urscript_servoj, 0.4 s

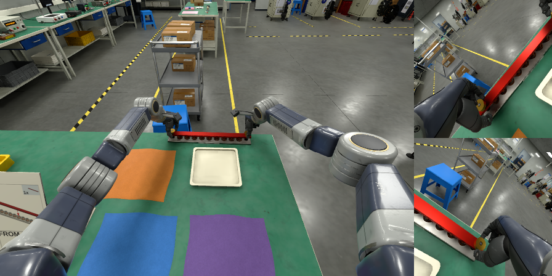R joints 17 82 -97 36 74 -45 29, 746 -189 58, 0 0 -100, 100 -2 0, 16, tips 16 25 125, 15 68 126, 6 44 74, -10 41 66, -22 40 60. L joints 10 70 -48 28 51 -53 -12, 750 157 56, 0 0 -100, -94 34 0, 22, tips 15 -21 124, 15 -72 125, 6 -43 74, -10 -40 66, -22 -39 59. Torso joints 524. Base. Head 0 43. Camera 118 0 611, 73 0 -68, 0 -100 0
servoj([0.3054, 1.4260, -1.6893, 0.6325, 1.2837, -0.7913, 0.5044]) # right
rq_move(213) # right
set_thumb([0.016, 0.025, 0.125]) # right
set_index([0.015, 0.068, 0.126]) # right
set_middle([0.006, 0.044, 0.074]) # right
set_ring([-0.010, 0.041, 0.066]) # right
set_little([-0.022, 0.040, 0.060]) # right
servoj([0.1799, 1.2278, -0.8290, 0.4867, 0.8940, -0.9323, -0.2137]) # left
rq_move(197) # left
set_thumb([0.015, -0.021, 0.124]) # left
set_index([0.015, -0.072, 0.125]) # left
set_middle([0.006, -0.043, 0.074]) # left
set_ring([-0.010, -0.040, 0.066]) # left
set_little([-0.022, -0.039, 0.059]) # left
set_torso([0.524])
set_base([0.000, 0.000, 0.0000])
set_head([0.0004, 0.7495])

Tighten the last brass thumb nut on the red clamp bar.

servoj([0.3046, 1.4262, -1.6893, 0.6316, 1.2839, -0.7920, 0.5046]) # right
rq_move(220) # right
set_thumb([-0.001, 0.029, 0.125]) # right
set_index([0.031, 0.065, 0.126]) # right
set_middle([0.006, 0.045, 0.074]) # right
set_little([-0.021, 0.040, 0.060]) # right
set_little([-0.021, -0.039, 0.058]) # left
set_base([0.000, 0.000, 0.0004])
set_head([0.0023, 0.7497])
